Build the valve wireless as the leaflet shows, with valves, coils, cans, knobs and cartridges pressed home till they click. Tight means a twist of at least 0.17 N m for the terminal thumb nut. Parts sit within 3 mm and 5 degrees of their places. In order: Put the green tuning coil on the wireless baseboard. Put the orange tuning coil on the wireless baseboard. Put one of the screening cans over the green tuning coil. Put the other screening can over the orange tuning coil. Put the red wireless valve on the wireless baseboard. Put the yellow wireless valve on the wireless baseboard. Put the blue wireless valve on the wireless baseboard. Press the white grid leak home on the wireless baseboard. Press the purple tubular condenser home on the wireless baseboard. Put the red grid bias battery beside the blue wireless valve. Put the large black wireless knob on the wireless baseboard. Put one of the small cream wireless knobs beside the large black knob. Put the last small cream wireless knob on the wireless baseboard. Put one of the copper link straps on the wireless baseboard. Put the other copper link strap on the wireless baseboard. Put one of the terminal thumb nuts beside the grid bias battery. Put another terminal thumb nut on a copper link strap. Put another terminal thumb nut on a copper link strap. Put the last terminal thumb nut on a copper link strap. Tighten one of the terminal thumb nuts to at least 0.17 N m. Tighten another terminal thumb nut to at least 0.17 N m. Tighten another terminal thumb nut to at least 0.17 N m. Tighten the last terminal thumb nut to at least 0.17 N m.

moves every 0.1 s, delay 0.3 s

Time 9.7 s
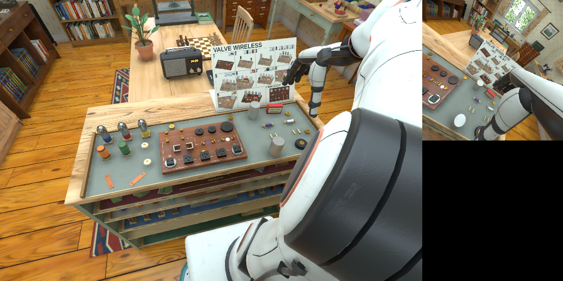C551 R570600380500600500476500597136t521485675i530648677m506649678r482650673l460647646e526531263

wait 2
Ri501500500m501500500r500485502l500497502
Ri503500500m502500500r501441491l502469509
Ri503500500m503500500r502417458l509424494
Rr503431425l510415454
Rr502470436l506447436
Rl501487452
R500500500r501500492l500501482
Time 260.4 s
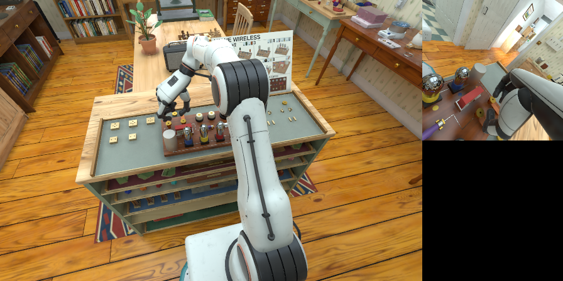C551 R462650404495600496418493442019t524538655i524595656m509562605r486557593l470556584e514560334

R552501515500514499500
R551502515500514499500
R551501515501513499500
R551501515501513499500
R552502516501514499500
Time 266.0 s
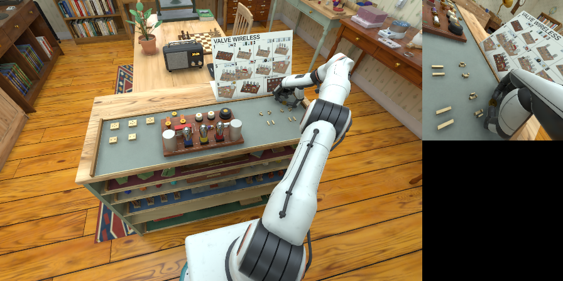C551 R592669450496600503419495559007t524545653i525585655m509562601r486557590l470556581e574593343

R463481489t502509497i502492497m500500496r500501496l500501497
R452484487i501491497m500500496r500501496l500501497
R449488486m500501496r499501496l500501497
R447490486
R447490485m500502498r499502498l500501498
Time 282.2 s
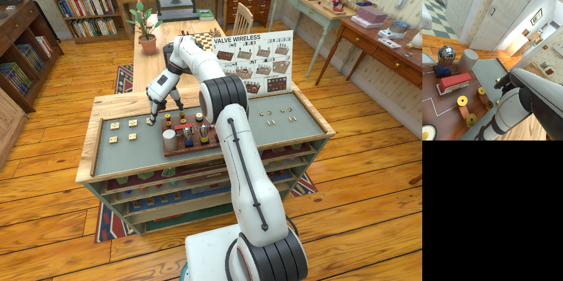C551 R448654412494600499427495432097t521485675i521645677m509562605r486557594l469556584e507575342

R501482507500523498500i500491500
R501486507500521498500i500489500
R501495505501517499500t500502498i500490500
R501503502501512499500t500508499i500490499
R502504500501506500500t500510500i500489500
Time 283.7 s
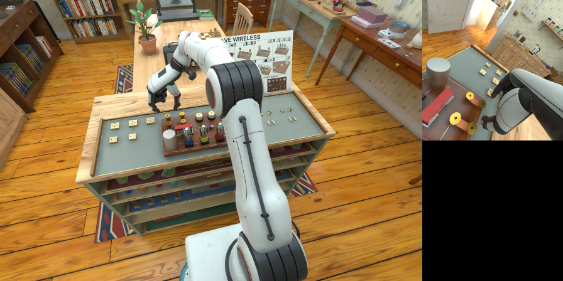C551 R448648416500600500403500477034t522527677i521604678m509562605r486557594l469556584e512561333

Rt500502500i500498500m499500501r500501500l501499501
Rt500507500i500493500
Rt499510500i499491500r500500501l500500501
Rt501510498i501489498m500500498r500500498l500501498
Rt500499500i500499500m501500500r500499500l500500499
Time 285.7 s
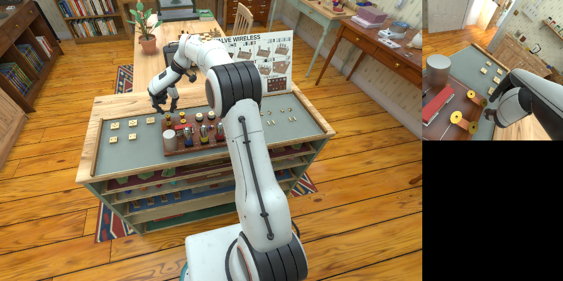C551 R448652416500600500403500476008t522545677i522587678m509562606r486557594l470556584e511562334

R493499492
R506499490
R510499485
R506499480500501500500t505503500
R499499479
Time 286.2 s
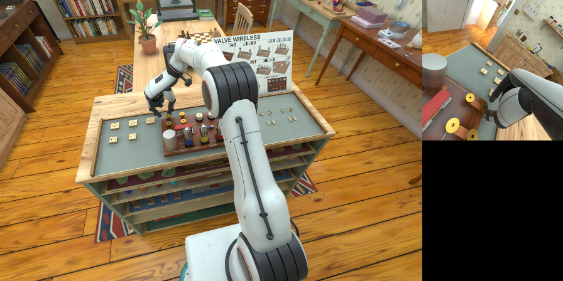C551 R445654414500600500403500476010t518543677i522588678m509562606r486557594l470556584e510562333

R498499483t508508499
R514499494t505511498
R530498504t502510497
R521499508t499502499
R501499510t498498500
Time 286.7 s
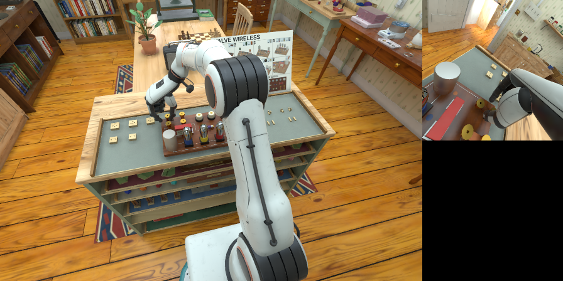C551 R447654407500600501403500477011t523542677i522588678m509562606r486557594l470556584e512555327

R494500515t497496501
R496499521
R503499520i499494499
R505499514i500491498
R488499504i500490498
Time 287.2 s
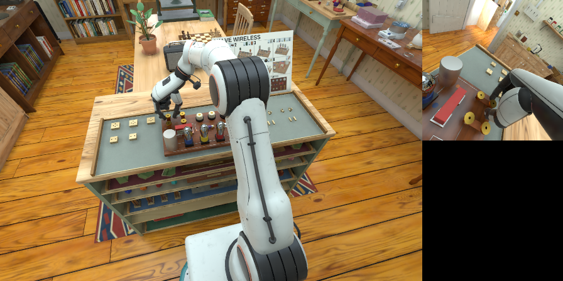C551 R452654412500600500403500477011t522545676i522595679m509562606r486557594l470556584e514557331

R471499494i500491498
R480499489i500498499
R501499489i499502500
R509498485i499504501
R507499480t505503500
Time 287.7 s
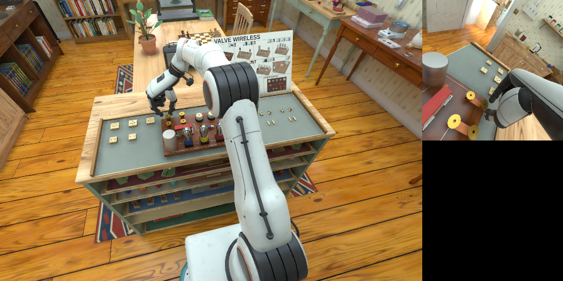C551 R445654415500600500403500477008t520543677i522585677m509562606r486557594l470556584e510563334

R500499480
R497499483t508508499i500501500
R513499493t505510498
R530499504t502510498
R522499509t499502499
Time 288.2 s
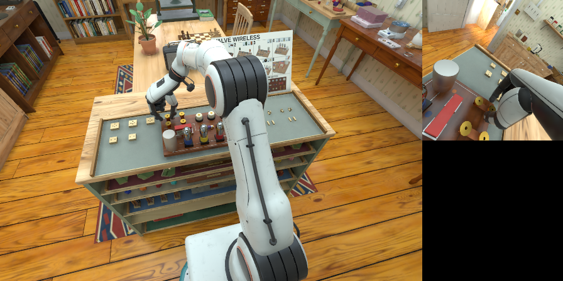C551 R447654408500600501403500477015t521538678i522587678m509562606r486557594l470556584e511556328

R501499510t498498500
R494500515t497497501
R496499521
R503499520i499494499
R505499514t500499500i500491498
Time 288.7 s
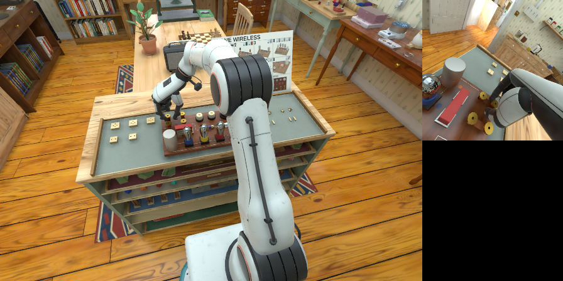C551 R452654410500600499403499477009t523546676i523591679m509562606r486557594l470556584e514556329

R488499503i500490498
R471499494i501491498
R480499490i500498499
R501499489i500502500
R509499485t502503500i499504501
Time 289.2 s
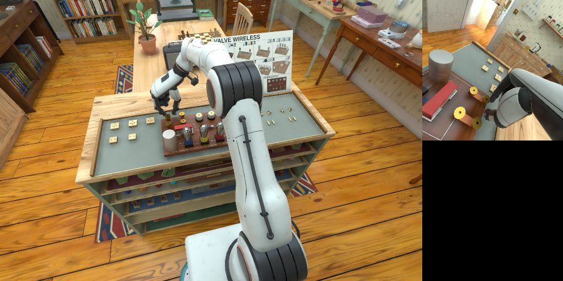C551 R448654416500600499403500477008t521544677i522586678m509562606r486557594l470556584e512562334

R506499480
R500499480t506505499
R498499483t507508498i500501500
R514499493t506511498
R530498504t503510498
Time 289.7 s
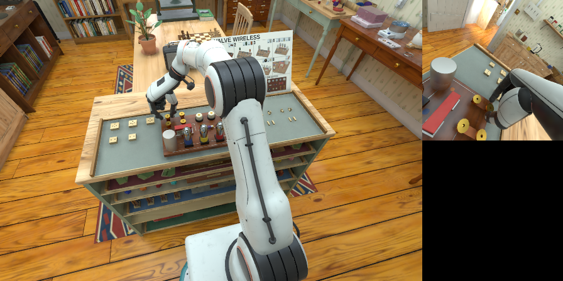C551 R447654409500600501403500477015t517538678i522587678m509562606r486557594l470556584e511557329

R522499509t500502500
R501499510t498498500
R493500515t497497501
R496499521
R503500520i499494499
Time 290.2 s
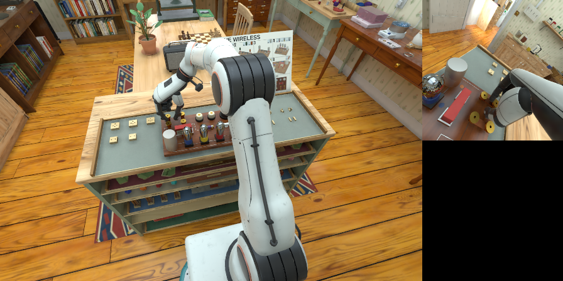C551 R453654409499600500403499477006t524548676i523589678m509562606r486557594l470556584e514555328

R505500515i500491498
R488499504i500491498
R471499494i501492498
R480498489i500498500
R501499489i500502501
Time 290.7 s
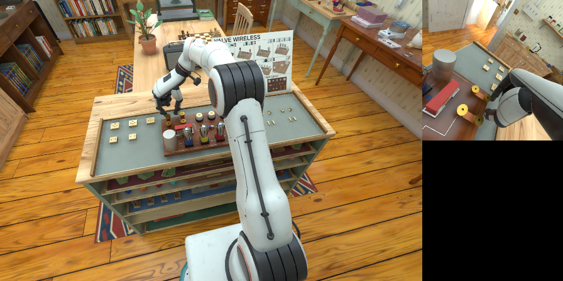C551 R451654417500600500403500477009t522545677i521590678m509562606r486557594l470556584e513562334

R509499485
R506499480t504502499
R500499479t507504499
R494499482t508507499i499501500
R494499490t506510498
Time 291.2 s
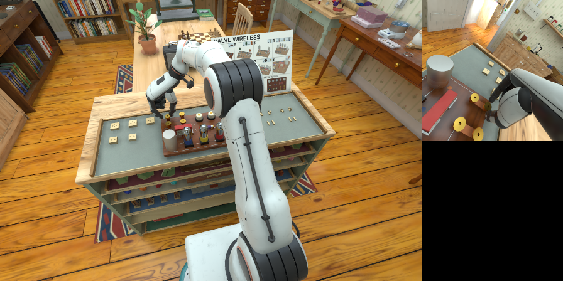C551 R447654411500600501403500477012t516540677i522587678m509562606r486557594l470556584e511559331

Rt502510498
Rt500509498
Rt498507499
R503500499t497507498
R519500503
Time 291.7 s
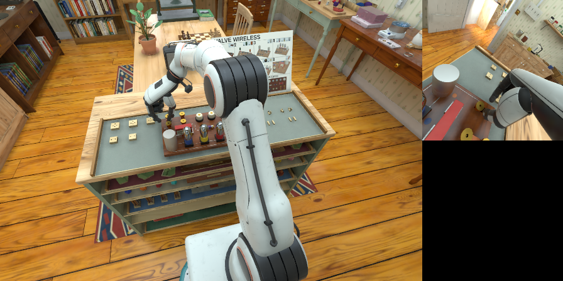C551 R445654406500600500403500477010t525543677i522588678m509562606r486557594l470556584e511555327

R533499507t497505499
R522498509t498499500
R501499510t499496501
R493500516t499495501i500497499
R496499521
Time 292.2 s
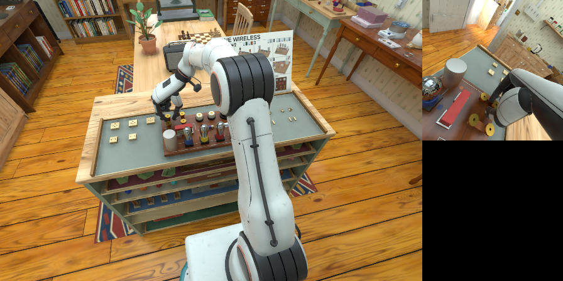C551 R454654408500600500403500477005t522550675i522590679m509562606r486557594l470556584e514554327

R504500519i500493498
R505500514i500491498
R488499504i501490497
R471499494i501492498
R480498489i500499500
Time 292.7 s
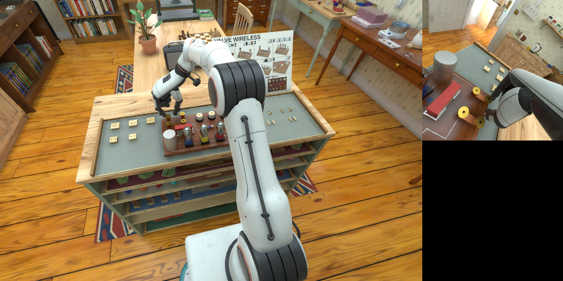C551 R452654416500600500403500477011t521545676i521593679m509562606r486557594l470556584e513561333

R501499488i499503501
R509499485
R507499480t505502500
R500499480t507504500
R498499483t508508499i500501500
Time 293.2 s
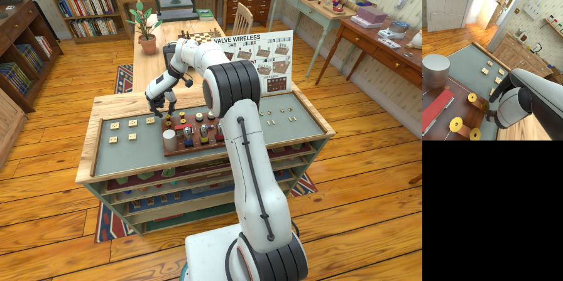C551 R446654413501600500403501477010t517543677i522587678m509562606r486557594l470556584e510561332

R513499494t505510498
R530499504t502509498m499500499
R522500509t499502500
R502499510t497498501
R493499515i500499500
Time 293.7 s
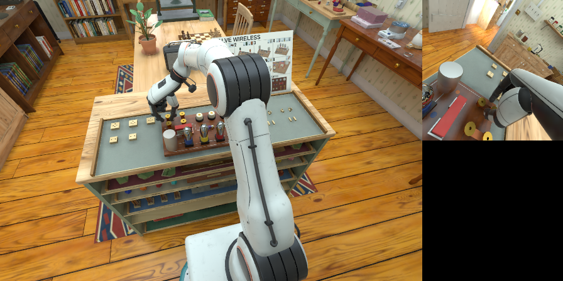C551 R451654407500600501403501477007t524546676i522587678m509562606r486557594l470556584e513555327

R496499521
R503500521i499495499
R505500515t500499500i500491499
R488499504i501490498
R471499494i501491498m499500500
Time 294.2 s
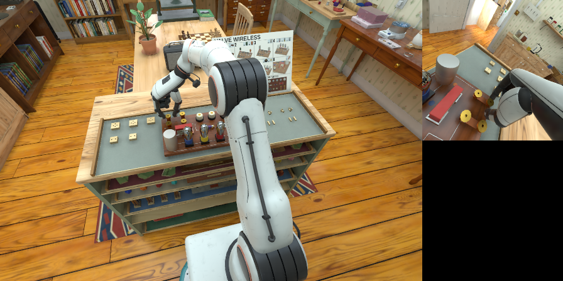C551 R451654414500600500403500477012t521545677i522595679m508562605r486557594l470556584e513559332

R479498489i501498499
R501499489i500502501
R509499485i500503501m499500500
R506499480t504503499i500503500
R499498480t506504499m499500500
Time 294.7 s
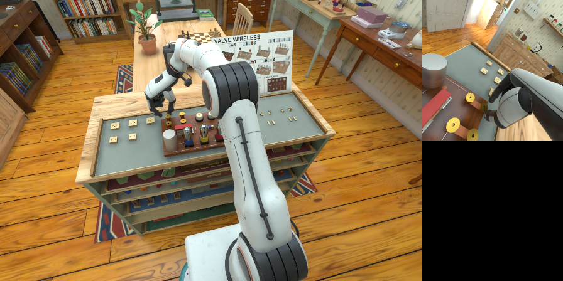C551 R445654414501600500403501477009t518542677i523585677m507562605r486557594l470556584e510562333

R498499483t507508499i501502500m499500500
R514499494t505511498
R530499504t502510498i501501501m499500500
R522499509t499502499i501501500m499500500
R501499509t498498500i501501500m499500500
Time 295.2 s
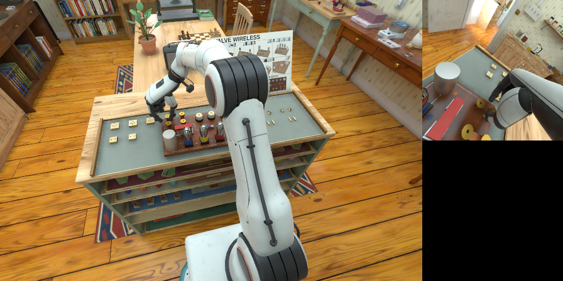C551 R447654407500600501403500477011t523542677i525587678m506562606r486557594l470556584e512555327

R493500513t498497501m499500500
R495499519i499500500
R502499520i498496499
R504500516i498492498m499500500
R489499505i498489498
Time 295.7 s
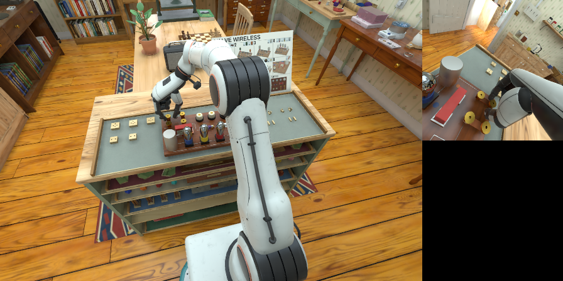C551 R452654412500600499403500477011t522545676i527594679m505562606r486557594l470556584e514557331

R472499494i499489498m498500500
R480499489i500495499
R501499489i503500500m498500501
R509499485i504502500m498500501
R506499480m498500501
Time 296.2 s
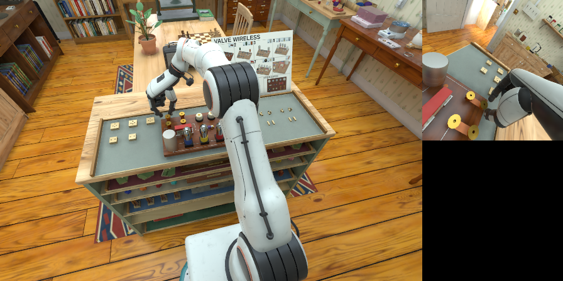C551 R444654415500600500403500477009t521543677i525587678m504561605r486557594l470556584e510563334

R500499479t506504499m498500500
R498499483t508508499i501501501
R514499494t506510498m498500500
R530499505t503509498
R522500509t499502500
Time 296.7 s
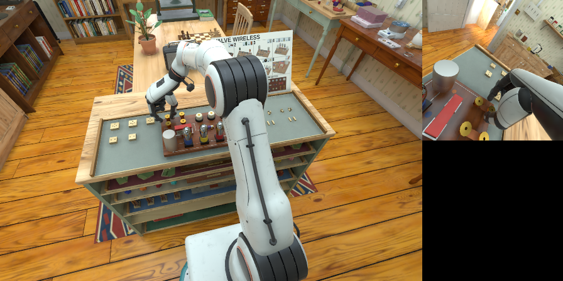C551 R447654408500600501403500477015t520538678i530587678m502562606r486557594l470556584e511556328

R501499509t497498500
R493501513t497497501i498499499r499499499
R495500517i497500499
R502499519i496498499
R505499515i495493498
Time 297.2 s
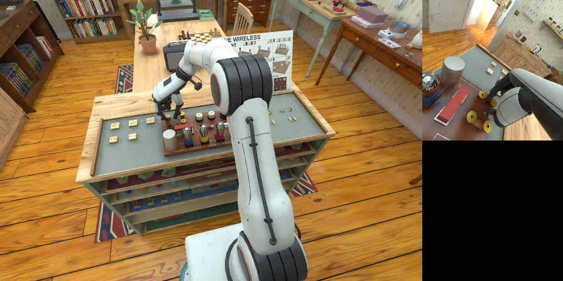C551 R453654410499600500403500477007t523547676i531588679m501561606r486558595l470556584e514556329

R489499505i495488497
R473499495i496485497
R481498490i498491498m499501501
R501499490i501497500m500501501r499500500
R507499493i502498500
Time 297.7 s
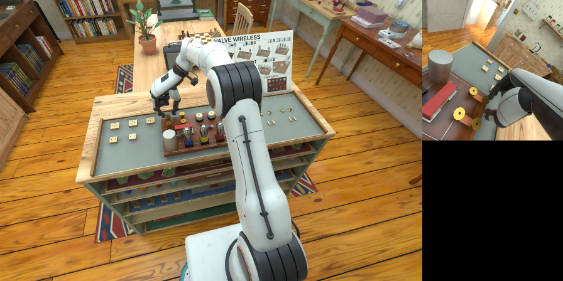C551 R447654416500600499403500477010t521544677i529591678m501560604r485557594l470556584e512562334

Rt504502499
Rr499500500
Rt506503499
Ri500499500
Rt507504500
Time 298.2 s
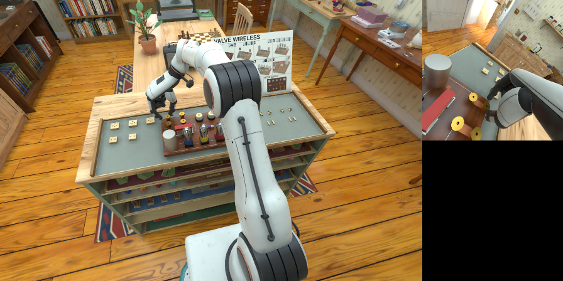C551 R446654414500600500403500477010t518543677i531590679m501559603r484557594l469556584e511560332

hold
R501498496t507505500
R502499489
R503499481t507506499
R498499479t508508498
R496498483t507510498
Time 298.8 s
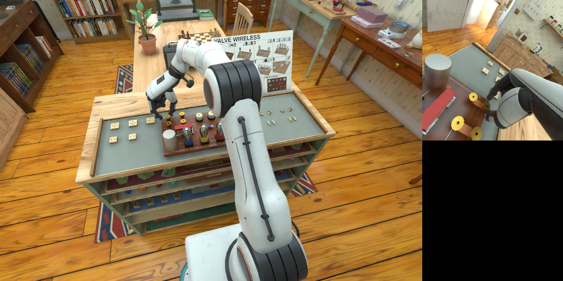C551 R446654413500600501403500477011t519542677i532590679m501560604r483557594l469556584e511560332

R513499495t502510498
R531499505t499507498
R523500509t496499500
R501499509t495495501
R492500513i498497499m499501501
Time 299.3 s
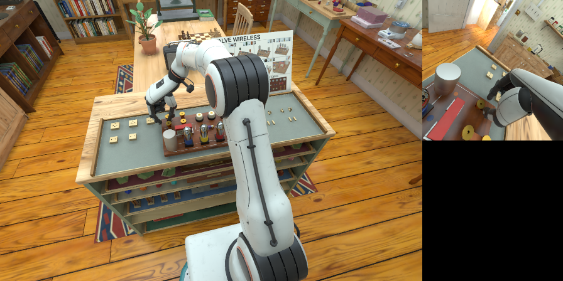C551 R449654407501600501403501477005t527548676i532590679m501560604r483557594l469556584e513555327

R495500517i497498499
R502499518i496496499
R504499515i495492498m500501501
R489499506i495487497
R473499496i495484496
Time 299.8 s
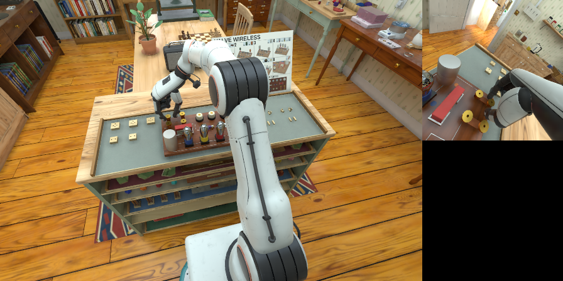C551 R451654413500600499403500477010t522545676i532594679m500560604r483557594l469556584e513559332

R480499490i498490498m500501501
R501499488i501496499
R509498484i502498500m500503503
R506499480m500502502
R499499480t506504500m500503503
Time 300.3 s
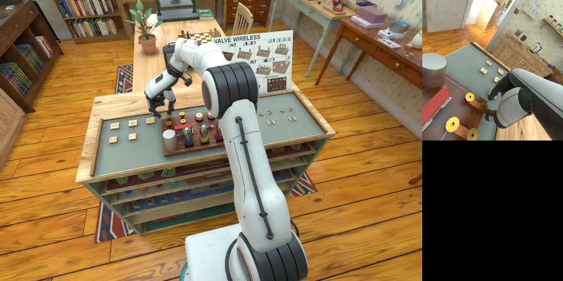C551 R445654415501600500403501477010t520542677i528590678m500558602r483557594l469556584e510562333

R498499482t510508499i500498500m500501502
R514498493t508511498m500502503
R530499504t504511498m500501501
R522499509t499502499
R500499509t497494500i499501499m500501501
